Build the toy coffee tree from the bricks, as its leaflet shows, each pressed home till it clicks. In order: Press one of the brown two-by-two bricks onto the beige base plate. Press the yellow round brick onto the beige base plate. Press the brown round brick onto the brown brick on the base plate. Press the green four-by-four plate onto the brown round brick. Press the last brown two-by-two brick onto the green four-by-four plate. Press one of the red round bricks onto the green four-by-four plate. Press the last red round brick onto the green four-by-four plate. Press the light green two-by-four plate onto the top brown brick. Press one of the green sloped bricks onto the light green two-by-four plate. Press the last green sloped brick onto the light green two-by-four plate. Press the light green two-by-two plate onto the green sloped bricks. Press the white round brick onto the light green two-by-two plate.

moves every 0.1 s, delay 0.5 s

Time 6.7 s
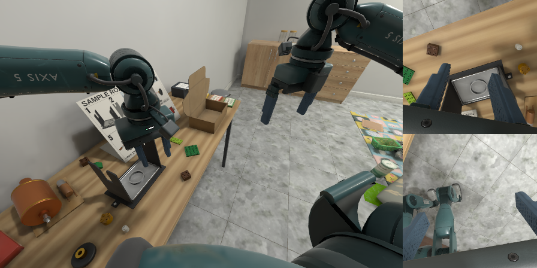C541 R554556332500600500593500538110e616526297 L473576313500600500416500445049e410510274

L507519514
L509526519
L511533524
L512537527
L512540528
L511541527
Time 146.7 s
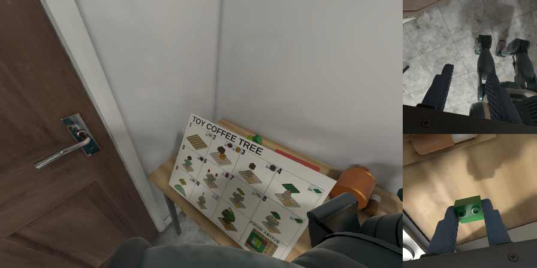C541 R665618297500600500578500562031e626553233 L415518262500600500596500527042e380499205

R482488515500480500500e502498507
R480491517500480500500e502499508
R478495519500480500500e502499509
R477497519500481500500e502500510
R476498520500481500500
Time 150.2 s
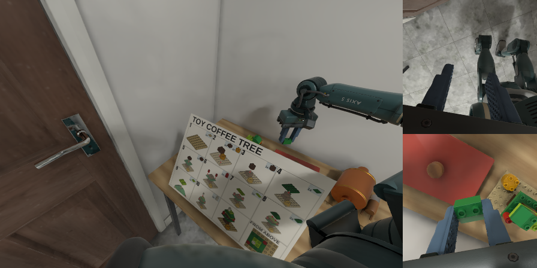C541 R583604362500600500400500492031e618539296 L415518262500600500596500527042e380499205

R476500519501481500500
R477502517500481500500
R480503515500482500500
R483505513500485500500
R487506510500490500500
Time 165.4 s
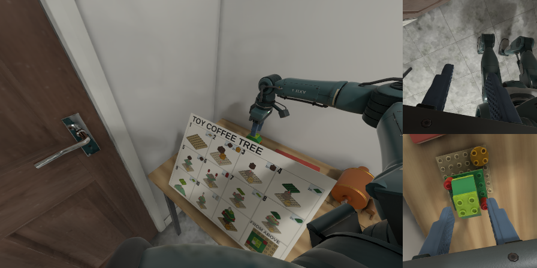C541 R560608378500600500435500424041e599538316 L413521258500600500597500523042e379502202

R493500486e503500497
R497501493499499500500e501499499
hold
R500500500
hold
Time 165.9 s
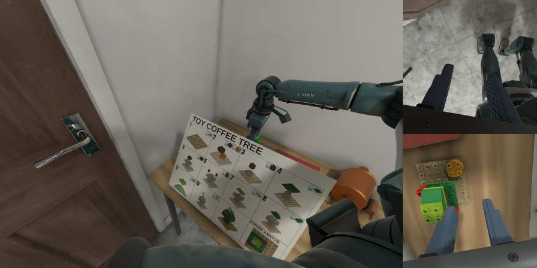C541 R553606365500600501444501417033e604536312 L413521258500600500597500523042e379502202

B499500499
B496500492
B489502480
B481503465
B474505452
B469506441
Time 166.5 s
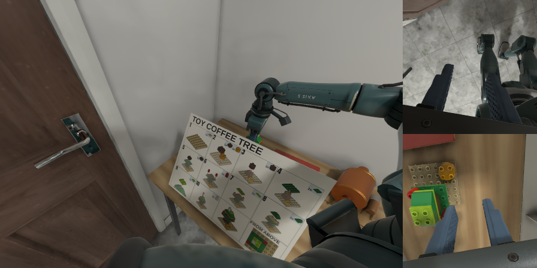C541 R552606362501600500445500416033e605536311 L413521258500600500597500523042e379502202

B465507433
B462507428
B460508425
B460508424
B462508427
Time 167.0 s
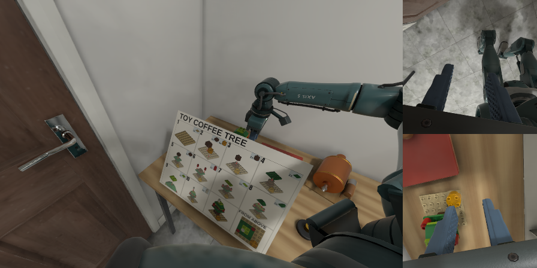C541 R552606362501600500445500416033e605536311 L413521258500600500597500523042e379502202

B466507436
B471506445
B477504456
B484502469
B492501484
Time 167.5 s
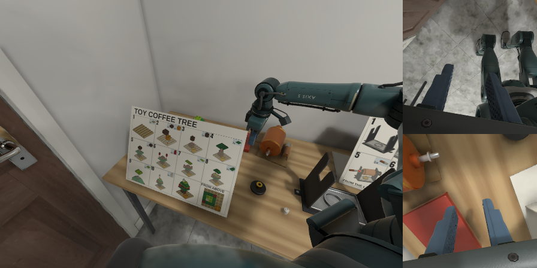C541 R552606362500600500445500416033e605536311 L413521258500600500597500523042e378502202

hold
hold
hold
hold
hold
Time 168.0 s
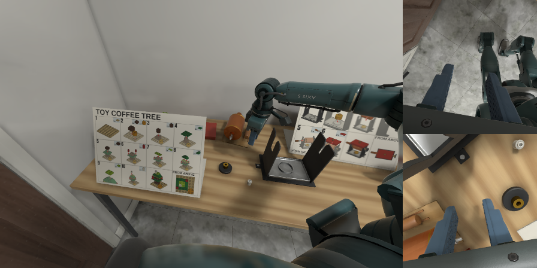C541 R552605362500600500445500416033e605536311 L413521258500600500597500523042e378502202

hold
R497502495
R495504488500499500500
R492509478500497500500
R490514469500496500500
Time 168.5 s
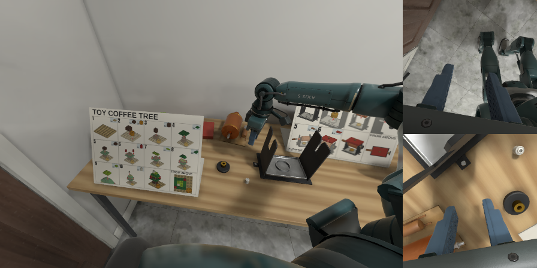C541 R552606362501600500445500416033e605536311 L413521258500600500597500523042e378502202

R491521461500496501500
R493525459500495501500
R496526463500495500500
R498525470500496500500
R500520480500497500500
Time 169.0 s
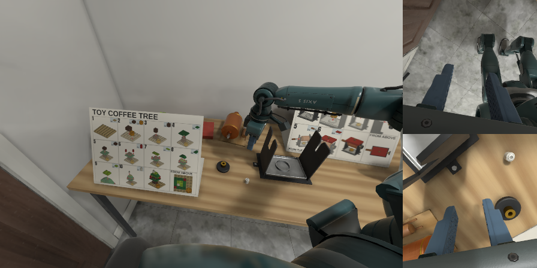C541 R549608356501600500448500415033e606537310 L413521258500600500597500523042e379502202

R500514489
R500509495
R500505499
hold
hold
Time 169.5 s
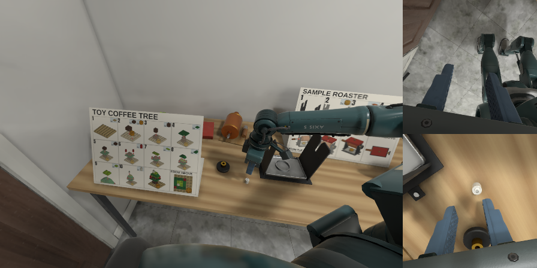C541 R547621337500600500454500411033e611540305 L413521258500600500597500523042e379502202

hold
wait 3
R499500501
hold
hold
hold
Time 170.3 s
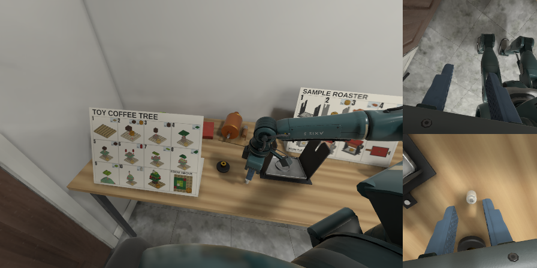C541 R547624335500600500455500411033e611541305 L413521258500600500597500523042e379502202

R500507499
R499514498499499500500
R498521498
R499524499e492504508
R500520500
R500513500
R500506500
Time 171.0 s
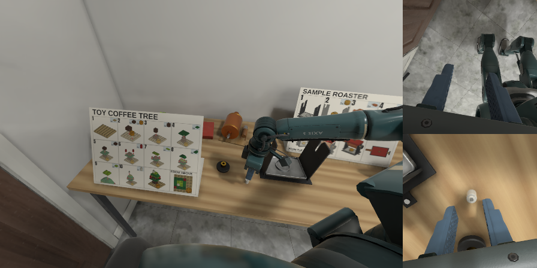C541 R547625336500600500455500411033e610542306 L413521258500600500597500523042e379502202

hold
R500500500
hold
R500500500500500500467
hold
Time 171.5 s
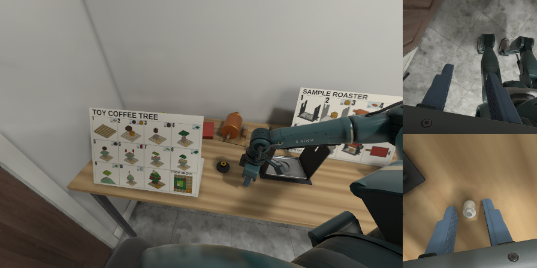C541 R546635335500600499456499410033e607544309 L413521258500600500597500523042e379502202

hold
hold
hold
hold
hold
R500498500
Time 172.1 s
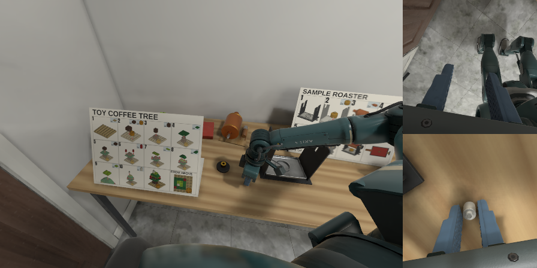C541 R546635335500600499456499410016e607544309 L413521258500600500597500523042e378502202

R500495500
R499490501
R499485502
R496481508
R492478515
R486476525
R483476533
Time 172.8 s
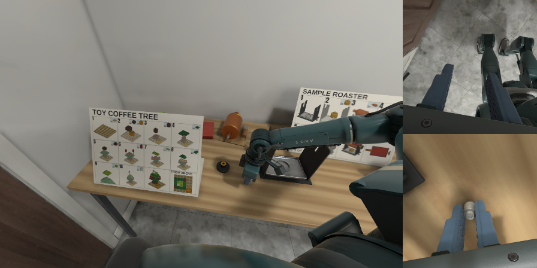C541 R546634335500600499456499410014e607544309 L413521258500600500597500523042e378502202

R480476538
R479475541501500500500e474490521 Le500501500
R478475541e472488520
R478475541
R478476541
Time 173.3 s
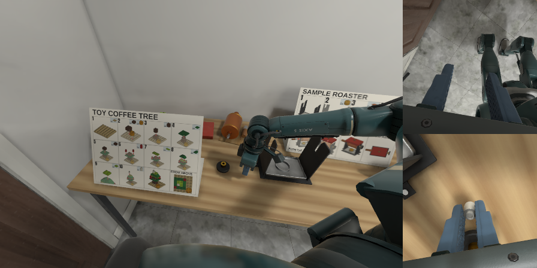C541 R543625341500600499456499410014e606541310 L413521258500600500597500523042e378502202

R479476540
R481478536
R483482530
R488487522
R492492514
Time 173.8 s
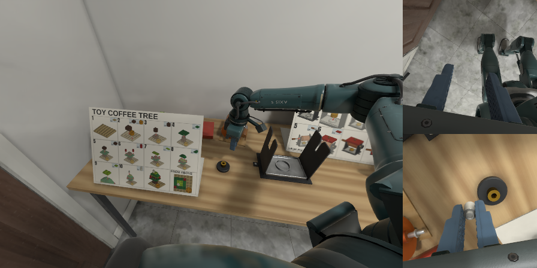C541 R532611362500600500456500410014e592536321 L413521258500600500597500524042e379502202

R497496507
hold
hold
hold
hold
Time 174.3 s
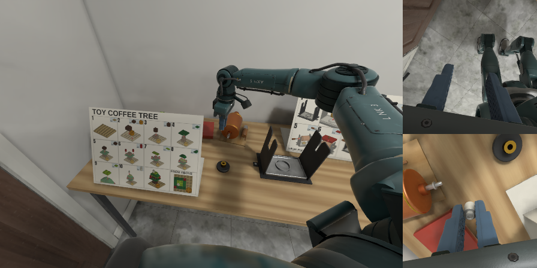C541 R523601379500600500456500410014e576534328 L413521258500600500597500523042e379502202

B501500501
B508501506
B520504514
B534507524
R498502502499500500500 B546509533
B555511540
B560513544
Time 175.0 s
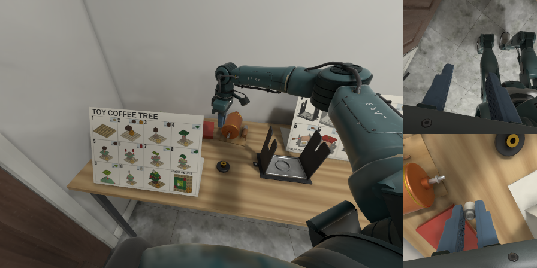C541 R522600381500600501456501410014e575534328 L413521258500600500597500523042e379502202

B561514545
B560513544
B553511539
B543509532
B531506524
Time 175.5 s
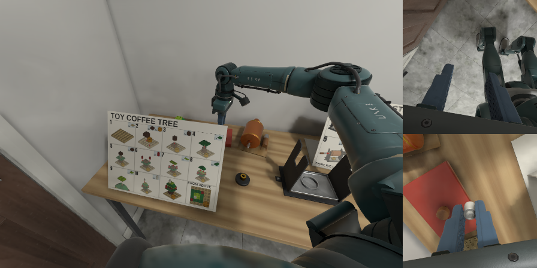C541 R522600381500600500456500410014e574534328 L413521258500600500597500524042e378502202

B518503514
hold
hold
hold
hold
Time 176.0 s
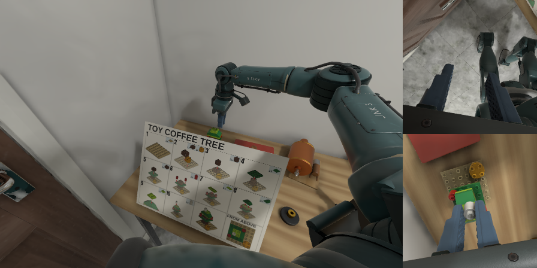C541 R522600381500600500456500410014e575534328 L413521258500600500597500523042e379502201

hold
hold
hold
R500500499
R501500498
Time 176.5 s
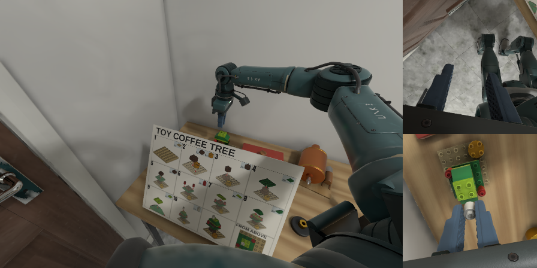C541 R522600381500600500456500410014e574534329 L413521258500600500597500523042e378502202

R502502498
R502504498
R501505498
R500506498
R500505499
R500503500
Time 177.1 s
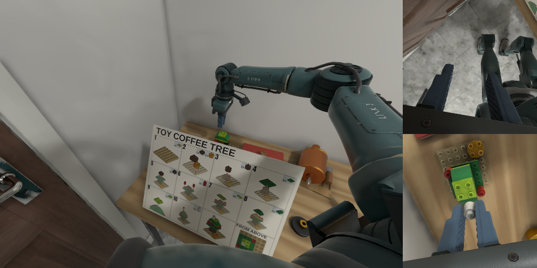C541 R522600381500600500456500410014e575534328 L413521258500600500597500523042e379502202

hold
hold
hold
R500500500
hold
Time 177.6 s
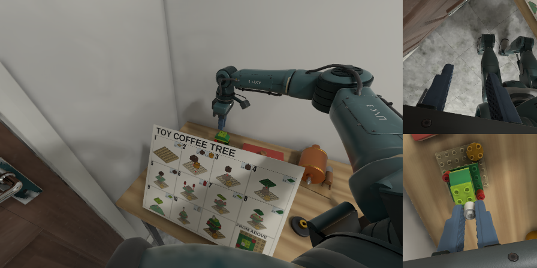C541 R522602380500600500456500410014e576535328 L413521258500600500597500523042e379502202

R500501499
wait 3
R500502500
R500506500
R500510501
R500511501
R500509501
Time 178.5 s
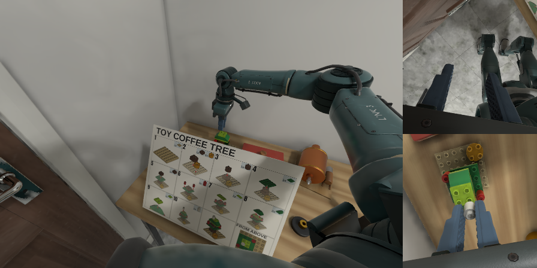C541 R522603380500600500456500410014e576535328 L413521258500600500597500523042e379502202

R500506500
hold
R500501500
hold
hold
